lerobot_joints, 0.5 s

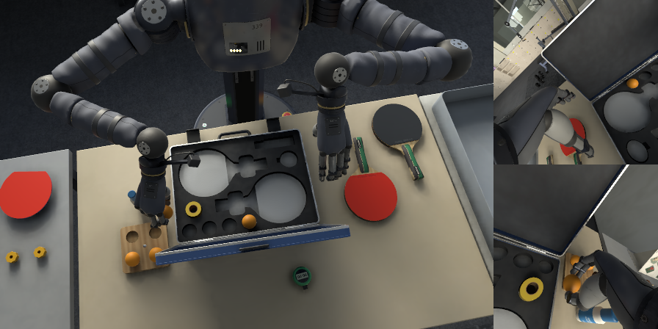R joints 68 63 -73 124 43 -83 77, 513 -272 90, 4 0 -100, 96 -28 4, 34, tips 15 21 124, 24 69 126, 6 69 125, -10 41 61, -21 40 56. L joints 95 47 -74 129 69 -98 78, 459 139 234, 0 0 -100, -100 0 0, 96, tips 15 12 123, 21 -106 124, 4 -106 125, -13 -107 122, -28 -104 102. Torso joints 623. Base. Camera 842 -66 1138, -39 2 -92, 11 99 -2
{"right_j1.pos": 67.9, "right_j2.pos": 63.4, "right_j3.pos": -72.7, "right_j4.pos": 124.0, "right_j5.pos": 42.8, "right_j6.pos": -82.8, "right_j7.pos": 76.6, "right_grip.pos": 35, "right_thumb_x.pos": 15.1, "right_thumb_y.pos": 20.7, "right_thumb_z.pos": 124.2, "right_index_x.pos": 23.8, "right_index_y.pos": 69.4, "right_index_z.pos": 125.7, "right_middle_x.pos": 6.3, "right_middle_y.pos": 69.0, "right_middle_z.pos": 125.5, "right_ring_x.pos": -9.8, "right_ring_y.pos": 41.0, "right_ring_z.pos": 61.2, "right_little_x.pos": -21.0, "right_little_y.pos": 40.2, "right_little_z.pos": 55.5, "left_j1.pos": 95.5, "left_j2.pos": 46.6, "left_j3.pos": -73.5, "left_j4.pos": 129.0, "left_j5.pos": 69.0, "left_j6.pos": -97.6, "left_j7.pos": 77.9, "left_grip.pos": 100, "left_thumb_x.pos": 15.1, "left_thumb_y.pos": 12.0, "left_thumb_z.pos": 123.1, "left_index_x.pos": 21.1, "left_index_y.pos": -105.7, "left_index_z.pos": 124.2, "left_middle_x.pos": 4.0, "left_middle_y.pos": -106.2, "left_middle_z.pos": 125.3, "left_ring_x.pos": -12.5, "left_ring_y.pos": -106.9, "left_ring_z.pos": 121.6, "left_little_x.pos": -28.1, "left_little_y.pos": -104.4, "left_little_z.pos": 102.2, "t1.pos": 623.1, "forward.pos": 0.0, "left.pos": 0.0, "turn_left.pos": 0.0}

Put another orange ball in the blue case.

{"right_j1.pos": 71.8, "right_j2.pos": 42.0, "right_j3.pos": -75.6, "right_j4.pos": 117.2, "right_j5.pos": 40.2, "right_j6.pos": -84.9, "right_j7.pos": 71.6, "right_grip.pos": 19, "right_thumb_x.pos": 15.1, "right_thumb_y.pos": 25.3, "right_thumb_z.pos": 123.5, "right_index_x.pos": 23.6, "right_index_y.pos": 68.1, "right_index_z.pos": 125.3, "right_middle_x.pos": 6.3, "right_middle_y.pos": 67.1, "right_middle_z.pos": 124.7, "right_ring_x.pos": -9.9, "right_ring_y.pos": 41.1, "right_ring_z.pos": 61.2, "right_little_x.pos": -21.0, "right_little_y.pos": 39.7, "right_little_z.pos": 55.9, "left_j1.pos": 95.6, "left_j2.pos": 46.6, "left_j3.pos": -73.4, "left_j4.pos": 129.0, "left_j5.pos": 69.1, "left_j6.pos": -97.6, "left_j7.pos": 77.9, "left_grip.pos": 100, "left_thumb_x.pos": 15.1, "left_thumb_y.pos": 12.0, "left_thumb_z.pos": 123.1, "left_index_x.pos": 21.1, "left_index_y.pos": -105.7, "left_index_z.pos": 124.2, "left_middle_x.pos": 4.0, "left_middle_y.pos": -106.2, "left_middle_z.pos": 125.3, "left_ring_x.pos": -12.5, "left_ring_y.pos": -106.9, "left_ring_z.pos": 121.6, "left_little_x.pos": -28.1, "left_little_y.pos": -104.4, "left_little_z.pos": 102.2, "t1.pos": 622.0, "forward.pos": 0.0, "left.pos": 0.0, "turn_left.pos": 0.0}
